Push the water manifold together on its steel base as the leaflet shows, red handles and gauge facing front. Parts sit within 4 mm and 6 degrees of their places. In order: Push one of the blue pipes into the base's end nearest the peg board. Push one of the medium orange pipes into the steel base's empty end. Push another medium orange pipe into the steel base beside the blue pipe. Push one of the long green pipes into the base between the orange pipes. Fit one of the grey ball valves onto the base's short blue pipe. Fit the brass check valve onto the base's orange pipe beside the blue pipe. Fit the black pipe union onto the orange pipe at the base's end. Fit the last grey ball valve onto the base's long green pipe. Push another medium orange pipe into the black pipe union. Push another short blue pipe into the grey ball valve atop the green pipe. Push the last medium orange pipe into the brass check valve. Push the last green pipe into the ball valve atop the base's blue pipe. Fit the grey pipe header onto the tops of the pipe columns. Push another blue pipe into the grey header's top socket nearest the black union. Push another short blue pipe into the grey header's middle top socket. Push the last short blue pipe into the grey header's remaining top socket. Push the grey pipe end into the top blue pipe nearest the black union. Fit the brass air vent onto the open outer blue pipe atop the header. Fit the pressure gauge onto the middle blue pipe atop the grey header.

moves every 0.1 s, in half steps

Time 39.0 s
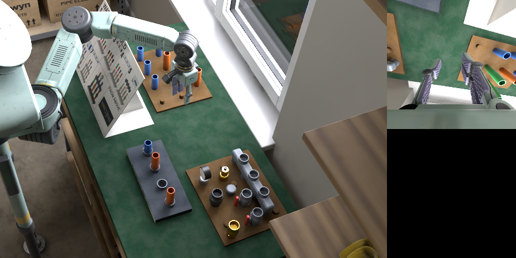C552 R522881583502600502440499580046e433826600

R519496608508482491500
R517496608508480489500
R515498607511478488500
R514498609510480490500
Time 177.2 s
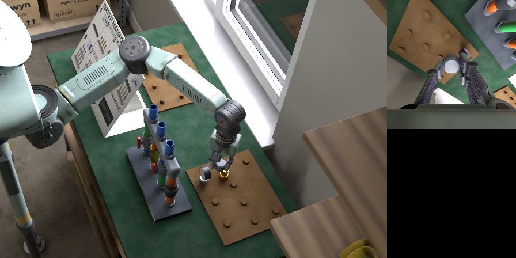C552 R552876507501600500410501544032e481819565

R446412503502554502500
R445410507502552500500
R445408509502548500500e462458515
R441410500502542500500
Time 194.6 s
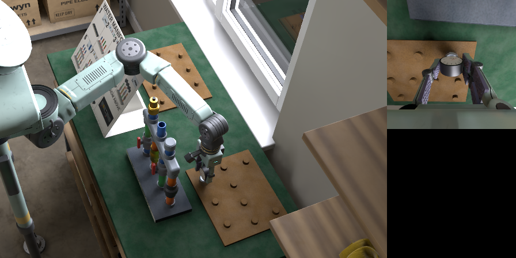C552 R543904515500600500457500590046e477834576

hold
hold
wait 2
R500470500
R500440500
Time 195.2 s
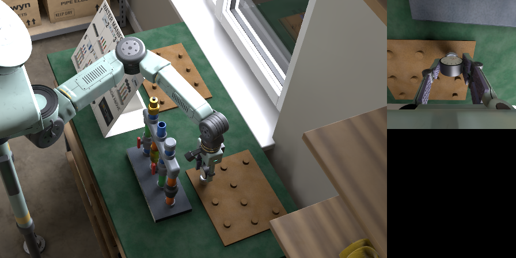C552 R543900515500600500457500590046e477833576

R498414500
R496404501
R491398502500502502500
R485398501497502504500
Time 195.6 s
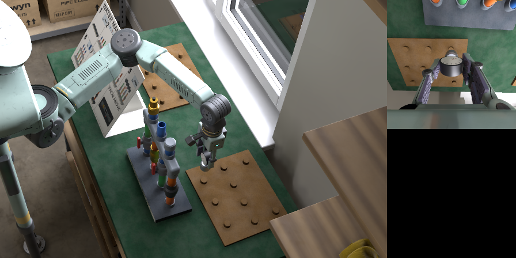C552 R542879515500600500458500591046e475824576

R479400502
R473402503502502500500
R471402502503504495500
R469404500504504491500
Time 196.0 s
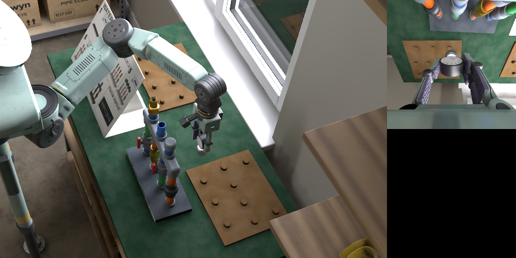C552 R536858515502600500460501592046e470814575

R471404502504502491500
R471404502504502493500e484474497
R463406501503502496500e486480499
R453414501
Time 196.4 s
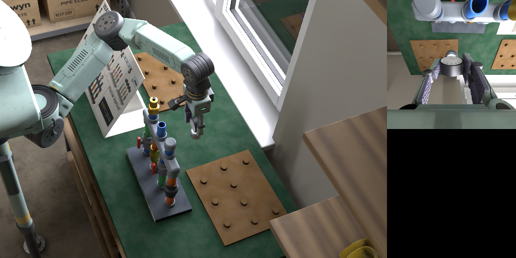C552 R528837516507600502461501592046e465807575

R437424499
R425438499499502506500
R419452498496502509500
R421464498496502509500
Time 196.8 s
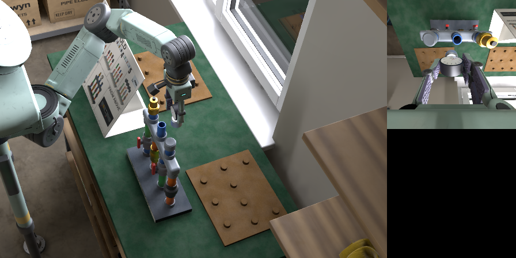C552 R512825515504600501462501593046e457801577

R435480499498500508500
R455494499498500508500
R478500499
hold
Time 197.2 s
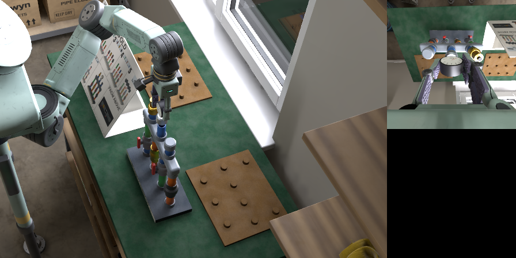C552 R504823515500600500462500593046e453800580

hold
R500500498
hold
hold
R500514500
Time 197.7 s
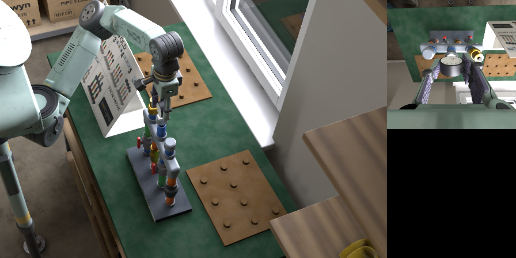C552 R504823515500600500462500593046e453800579

R500528500500502500500
R500528500
R500522500
R500520500
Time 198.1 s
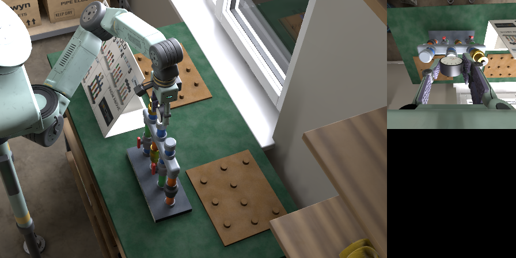C552 R504829515500600500463500593046e453803581

R500520500
R500520500
R500518500
R500510500
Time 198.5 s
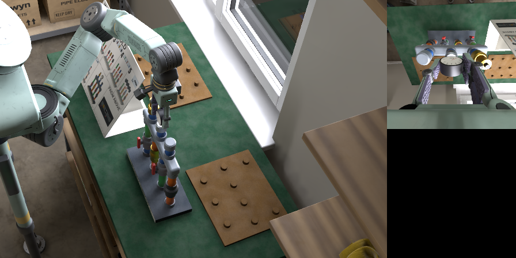C552 R504832515500600500463500593046e454805582

Re494498501
hold
hold
R502504500500500500514
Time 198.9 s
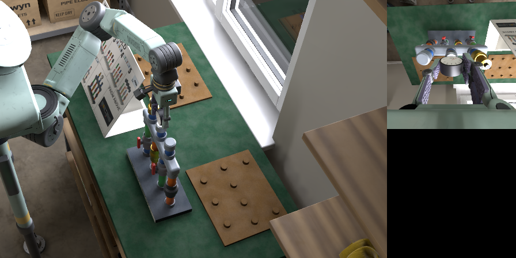C552 R504832515500600500463500593046e453804582

R502502500
R500500500
hold
R500498500
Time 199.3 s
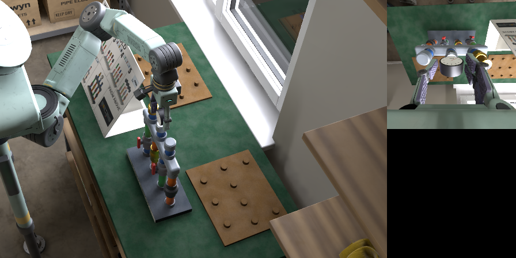C552 R504832515500600500463500593060e453804582

hold
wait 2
R500472500
R500446502
R497442505
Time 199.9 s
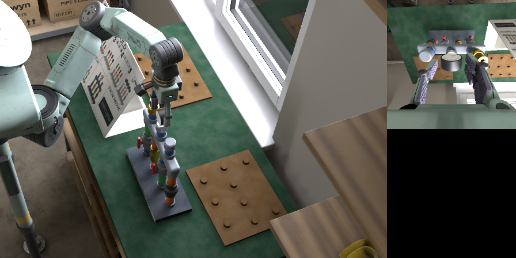C552 R504827515500600500463500593060e453802581

R493452513
R486466540
R476478565e453502529
R471486584500500498500e427500536
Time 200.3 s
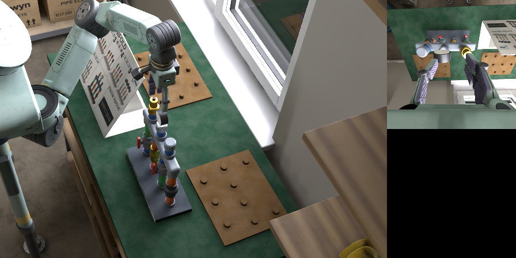C552 R501819523501600500463500593060e448801583

R467494593e415498536
R466504597e413506535
R467514591e423510529
R474522578e437518526
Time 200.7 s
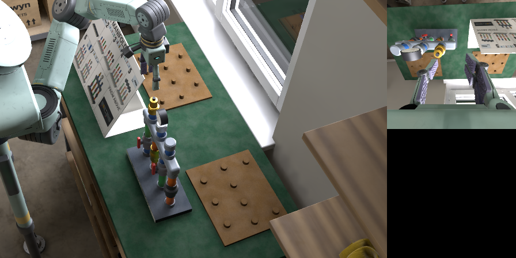C552 R494819544502600500463501593060e429802590

R480526565500500502500e453520521
R484528558e461522519
R484530560502498502500e460524516
R480532565e458528518
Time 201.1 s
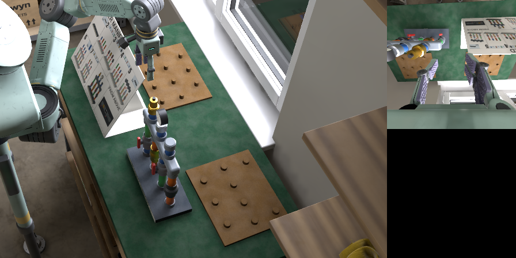C552 R490825557500600499463501593060e419807595

R482536570e446520513
R485532554e449502502
R488526536e463502501
R494512517e484502501
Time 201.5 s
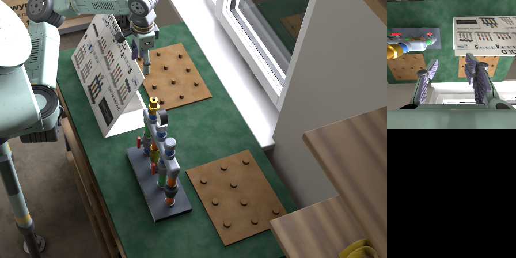C552 R486832569500600500463500593060e410810597

R501504506
hold
hold
hold
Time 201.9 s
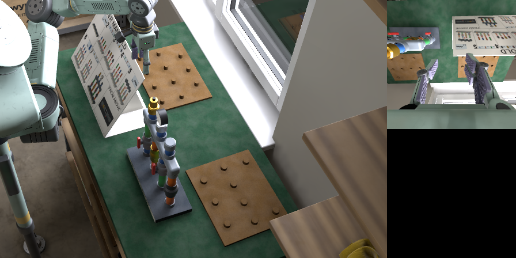C552 R486833570500600500463500593060e409810597

hold
hold
hold
hold
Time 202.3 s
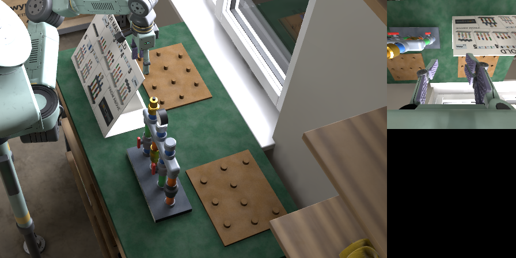C552 R486832570500600500463500593060e409810597

hold
hold
hold
hold
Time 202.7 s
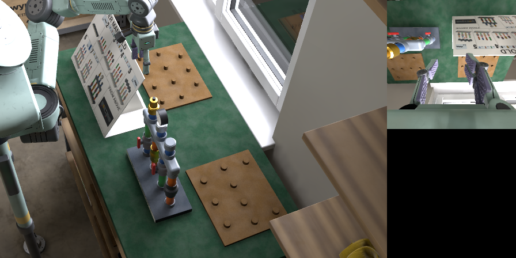C552 R486832570500600500463500593060e409810597

done
